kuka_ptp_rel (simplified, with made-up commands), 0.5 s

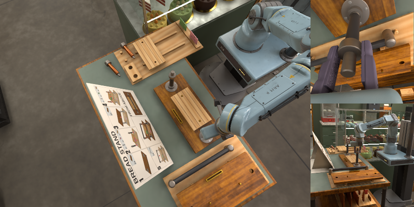R joints -63 53 -58 77 -109 -88 129, 559 331 153, 0 0 -100, -99 17 0, 31. Torso joints 523. Base. Camera 799 329 853, -11 -30 -95, -87 49 -5

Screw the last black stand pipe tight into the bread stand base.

PTP_REL {A1 -0.12, A2 -0.12, A3 -0.03, A4 0.13, A5 -0.05, A6 0.03, A7 0.15}
GRIP(44.0)
